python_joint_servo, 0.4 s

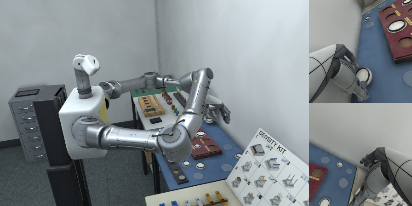R joints 83 51 -46 97 -116 96 -124, 647 -115 273, 0 0 -100, 100 0 0, 104, tips 9 -10 133, 25 112 135, 7 113 135, -11 113 131. L joints 66 59 -63 73 108 -55 -39, 758 331 38, 0 -1 -100, -54 84 -1, 22, tips 15 -24 123, 17 -77 124, 7 -48 68, -12 -46 60. Torso joints 646. Base. Camera 335 -1167 851, 4 91 -40, 100 -7 -6
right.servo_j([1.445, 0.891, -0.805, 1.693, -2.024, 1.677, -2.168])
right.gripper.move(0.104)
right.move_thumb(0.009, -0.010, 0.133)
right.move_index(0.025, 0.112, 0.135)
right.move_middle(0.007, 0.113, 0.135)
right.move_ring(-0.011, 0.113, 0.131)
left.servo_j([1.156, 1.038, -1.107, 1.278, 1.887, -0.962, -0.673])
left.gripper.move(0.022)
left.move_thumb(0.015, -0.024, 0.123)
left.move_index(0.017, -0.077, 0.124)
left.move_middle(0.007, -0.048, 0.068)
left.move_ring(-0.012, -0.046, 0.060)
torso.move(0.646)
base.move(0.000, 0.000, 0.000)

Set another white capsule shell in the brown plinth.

left.servo_j([1.211, 1.159, -1.218, 1.615, 1.720, -0.817, -0.249])
left.gripper.move(0.007)
left.move_thumb(0.016, -0.033, 0.121)
left.move_index(0.018, -0.067, 0.121)
